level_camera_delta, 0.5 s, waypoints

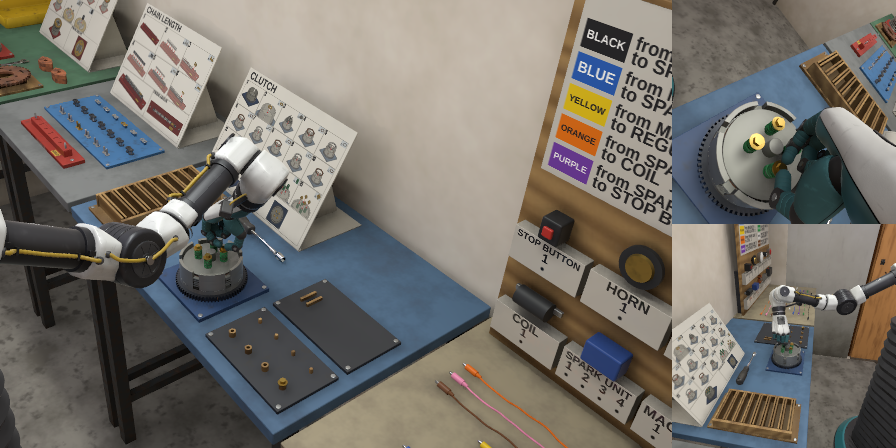R -167 900 1194, 7 100 -4, -86 8 50, 0, tips 17 35 106, 19 57 107, 6 43 70, -10 40 62, -21 40 56. Base. Camera 1852, 4 57 82, 100 -7 0

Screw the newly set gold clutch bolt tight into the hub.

R502500497501610500501t502509496i502492496m500500495r500500496l500501496 B500500500
